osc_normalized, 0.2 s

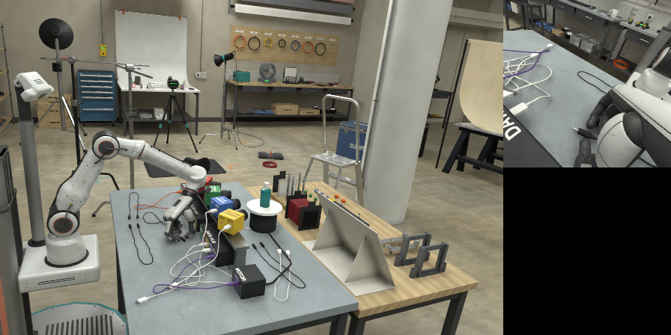R 526 -128 -1, 14 -28 -95, -96 -29 -5, 10, tips 24 44 155, 25 89 157, 9 61 105, -14 57 94, -30 55 84. Base. Camera 190 -1573 836, 38 87 -31, 92 -38 8

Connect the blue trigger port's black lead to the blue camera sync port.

[0.000, 0.000, 0.000, 0.000, 0.000, 0.000, 0.92, 0.002, 0.032, 0.000, 0.007, -0.030, -0.003, 0.000, 0.000, 0.000, 0.000, 0.000, 0.000, 0.000, 0.000, 0.000, 0.000, 0.000, 0.000]
